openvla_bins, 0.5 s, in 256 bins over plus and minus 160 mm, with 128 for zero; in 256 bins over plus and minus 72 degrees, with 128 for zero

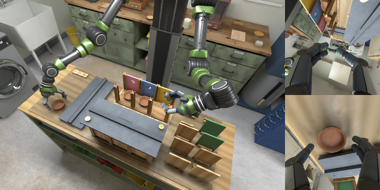R -569 48 1048, 3 66 75, 57 -63 53, 99, tips 0 -58 145, 12 58 147, -12 58 147. L 106 27 696, -59 -11 80, -56 76 -32, 21, tips 0 20 146, 12 -18 146, -12 -19 146. Base. Camera 936, 4 -62 -78

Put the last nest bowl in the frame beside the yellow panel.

127 139 141 127 128 128 186 128 128 128 128 126 128 128 126 128 128 128 128 128 128 128 43 128 128 128 128 128 128 128 128 128 128 128 128
